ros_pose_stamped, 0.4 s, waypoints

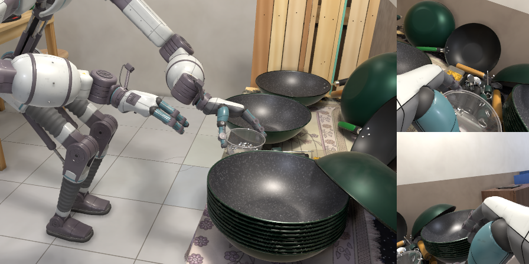R 613 -403 794, 72 26 -64, 59 -72 36, 50, tips 22 23 153, 30 94 155, 6 93 155. L 794 -258 695, 49 -59 -64, -77 -64 0, 118, tips 22 13 151, 30 -130 153, 6 -121 155. Base. Camera 923 -1478 1347, -20 87 -46, 97 23 2
right_pose: {position: {x: 0.6131, y: -0.4029, z: 0.7940}, orientation: {x: 0.827, y: 0.370, z: 0.422, w: 0.030}}
right_gripper: {position: 0.0503}
right_thumb: {thumb_x: 0.0215, thumb_y: 0.0229, thumb_z: 0.1531}
right_index: {index_x: 0.0297, index_y: 0.0936, index_z: 0.1549}
right_middle: {middle_x: 0.0059, middle_y: 0.0935, middle_z: 0.1547}
left_pose: {position: {x: 0.7939, y: -0.2581, z: 0.6949}, orientation: {x: 0.820, y: -0.384, z: 0.385, w: 0.179}}
left_gripper: {position: 0.1182}
left_thumb: {thumb_x: 0.0217, thumb_y: 0.0130, thumb_z: 0.1509}
left_index: {index_x: 0.0301, index_y: -0.1302, index_z: 0.1529}
left_middle: {middle_x: 0.0057, middle_y: -0.1211, middle_z: 0.1546}
base: {forward: 0.0000, left: 0.0000, turn_left: 0.000}

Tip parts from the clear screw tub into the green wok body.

right_pose: {position: {x: 0.6131, y: -0.4030, z: 0.7942}, orientation: {x: 0.828, y: 0.370, z: 0.421, w: 0.031}}
right_gripper: {position: 0.0505}
right_thumb: {thumb_x: 0.0218, thumb_y: 0.0235, thumb_z: 0.1532}
right_index: {index_x: 0.0304, index_y: 0.0937, index_z: 0.1547}
right_middle: {middle_x: 0.0059, middle_y: 0.0936, middle_z: 0.1548}
left_pose: {position: {x: 0.8046, y: -0.1814, z: 0.7183}, orientation: {x: 0.801, y: -0.423, z: 0.376, w: 0.196}}
left_gripper: {position: 0.1034}
left_thumb: {thumb_x: 0.0213, thumb_y: 0.0116, thumb_z: 0.1513}
left_index: {index_x: 0.0299, index_y: -0.1271, index_z: 0.1537}
left_middle: {middle_x: 0.0059, middle_y: -0.1180, middle_z: 0.1546}
base: {forward: -0.0001, left: 0.0000, turn_left: 0.000}
